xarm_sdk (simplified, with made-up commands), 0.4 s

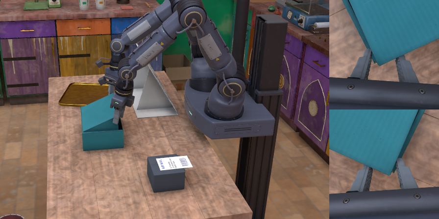R 497 -43 127, 15 20 -97, 49 -87 -10, 39. L 493 155 128, 15 -20 -97, -46 -88 11, 39. Base. Camera 596 1724 923, -16 -89 -44, -99 17 2
right.set_servo_cartesian([497.3, -42.6, 127.1, -173.9, -12.9, 27.9])
right.set_gripper_position(301)
left.set_servo_cartesian([493.1, 155.5, 127.9, 173.8, -13.1, -26.1])
left.set_gripper_position(302)
base.move(0.0, 0.0, 0.0)

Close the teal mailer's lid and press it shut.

right.set_servo_cartesian([490.5, -39.5, 102.0, -184.3, -10.6, 39.7])
right.set_gripper_position(280)
left.set_servo_cartesian([485.0, 154.0, 101.4, 185.8, -6.0, -37.9])
left.set_gripper_position(280)
base.move(-0.1, 0.0, 0.0)
